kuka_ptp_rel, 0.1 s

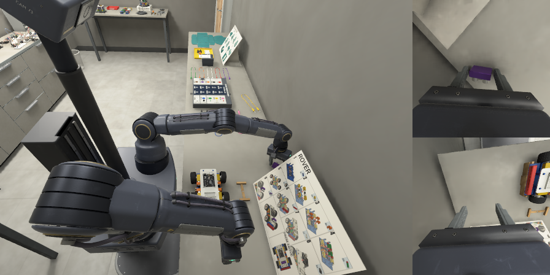R joints -19 8 -24 118 -21 55 8, 359 -271 192, 0 0 -100, 2 100 0, 66. L joints -12 81 -45 34 37 64 35, 715 155 25, 15 -15 -98, -70 69 -21, 60. Torso joints 524. Base. Camera 263 -437 853, 7 70 -71, 100 -5 4

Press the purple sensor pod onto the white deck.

L: PTP_REL {A1 -0.14, A2 -0.44, A3 0.27, A4 1.05, A5 0.23, A6 -0.84, A7 -0.63}
L: GRIP(19.6)
